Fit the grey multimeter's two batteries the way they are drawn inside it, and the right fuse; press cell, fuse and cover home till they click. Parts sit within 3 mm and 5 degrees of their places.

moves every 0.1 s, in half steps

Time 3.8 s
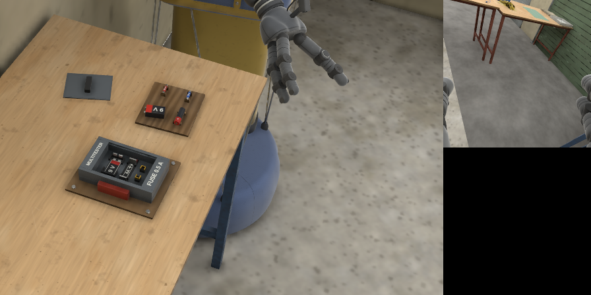C547 R571747531552538423428470437152t500408677i515590678m485590678e429697549

R502498503
B500502498
B498508493
B497515486
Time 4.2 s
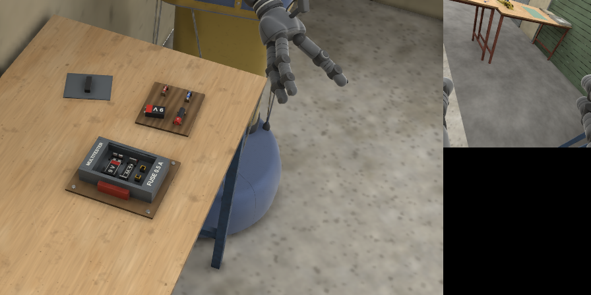C547 R571747530551538423427471438152t500408677i515590678m485590678e429697550

B496523479
B494531472
B493538465
B492544459
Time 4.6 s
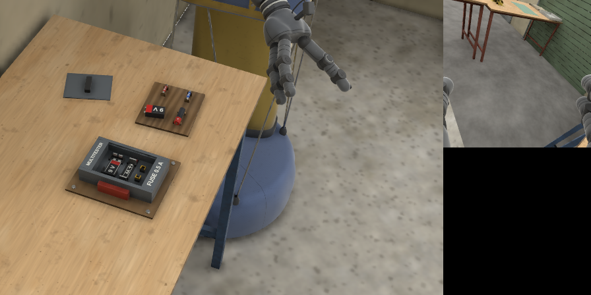C547 R571747528543538418422470445152t500408677i515590678m485590678e432697559

B492550454
B491555450
B490560445
B490564441
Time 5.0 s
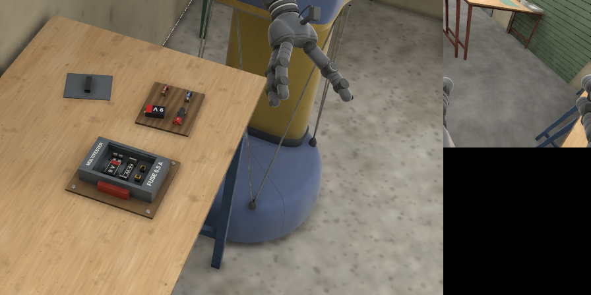C547 R570747523530538412414470458152t500408677i515590678m485590678e437697575

B490567439
B489570437
B489570436
B489571435
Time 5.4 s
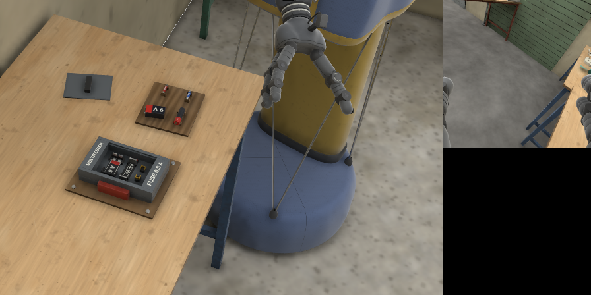C547 R568747517513538408408470475152t500408677i515590678m485590678e446697594

B490570436
B490568438
B490565440
B490562443
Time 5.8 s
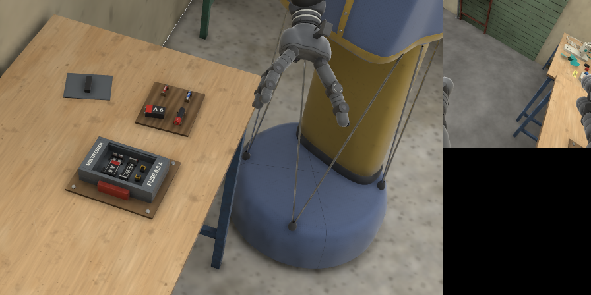C547 R564747512495538407405470493152t500408677i515590678m485590678e459698611

B491559446
B491553451
B492548456
B493541463
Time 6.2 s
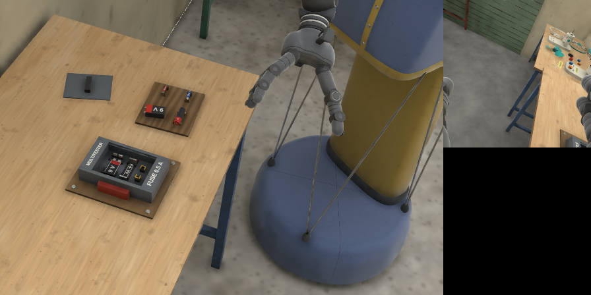C547 R561747509482538409405470506152t500408677i515590678m485590678e472698622

B494535468
B495527475
B496520482
B498512489
